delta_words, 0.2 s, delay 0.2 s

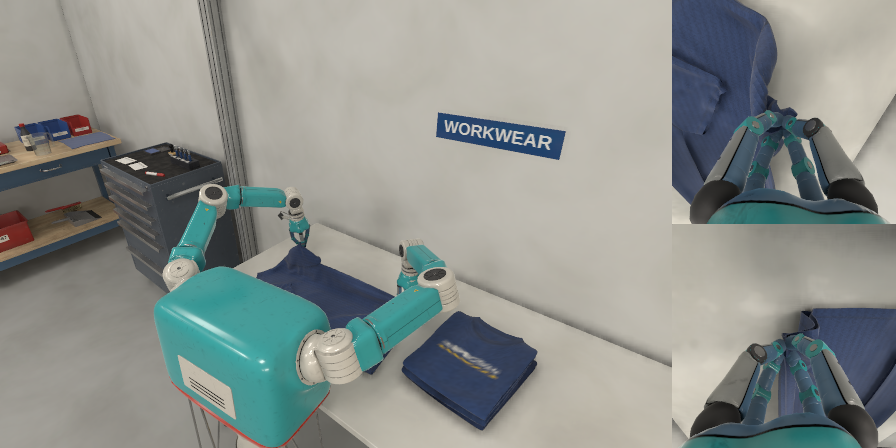R 215 934 1133, -1 100 2, -98 -1 -18, 1, tips 0 -5 124, 11 0 124, 0 9 125, -7 0 126. L -168 854 1421, 9 99 14, -19 -12 97, 0, tips 0 6 124, 9 0 124, 0 -8 124, -4 0 127. Base. Camera 1014, -2 48 88, 100 4 0

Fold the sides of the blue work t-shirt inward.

R left 7 near 10 close 1t500527481i465500471m500464469r536500468 L left 21 up 1 near 30 tipnear 4 tipleft 3 close 1t500476482i466500471m500535471r540500467
